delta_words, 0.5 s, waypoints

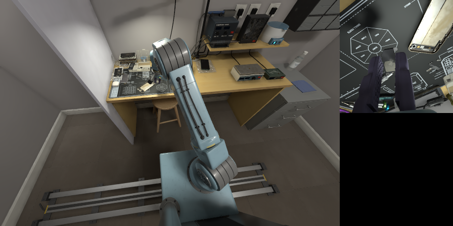R -96 537 639, -17 98 14, -97 -19 18, 17. Base. Camera 611, 0 83 56, 100 0 0

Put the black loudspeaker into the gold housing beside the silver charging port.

R left 84 down 26 near 15 tipnear 24 cw 23 tipleft 2 close 3 B500500500
